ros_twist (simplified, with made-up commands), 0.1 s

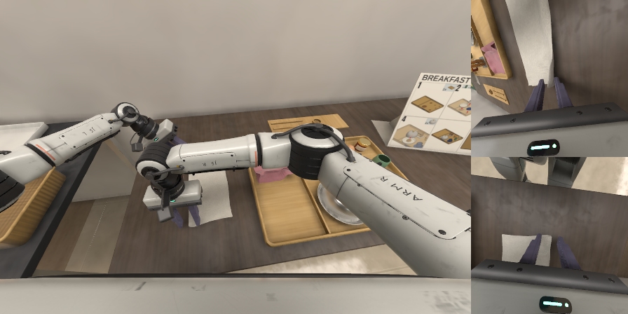R 291 145 852, -17 -5 -98, -13 99 -3, 42. L 558 185 856, 7 -57 -82, -10 81 -58, 26. Base. Head 0 52. Camera 145 0 1360, 62 0 -78, 0 -100 0

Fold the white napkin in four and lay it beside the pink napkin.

right_twist: {linear: {x: -0.007, y: 0.013, z: 0.046}, angular: {x: 0.11, y: -0.01, z: 0.00}}
right_gripper: {position: 0.045}
left_twist: {linear: {x: -0.008, y: 0.054, z: 0.042}, angular: {x: 0.31, y: 0.03, z: 0.01}}
left_gripper: {position: 0.026}
cmd_vel: {linear: {x: 0.000, y: 0.000}, angular: {z: 0.00}}
head: {pan: 0.00, tilt: 0.00}
